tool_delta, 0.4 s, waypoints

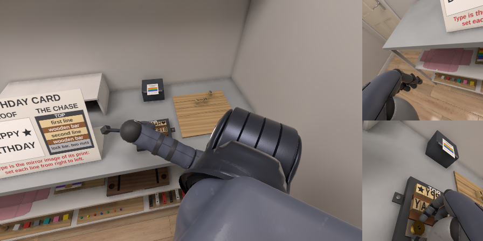R -163 619 437, 0 100 0, 7 0 100, 14, tips 14 27 124, 15 67 125, 6 45 64, -10 42 57, -22 41 52. L -600 555 1, 0 100 0, 87 0 -49, 96, tips 15 12 123, 21 -106 124, 4 -106 125, -13 -107 122, -28 -104 102. Base. Head -60 48. Camera 655, 0 75 67, 100 0 0

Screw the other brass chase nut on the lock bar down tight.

R500500501500499432502t500498500i500501500m500499505r500499506l501498504 L500500500 B500500500 E500500
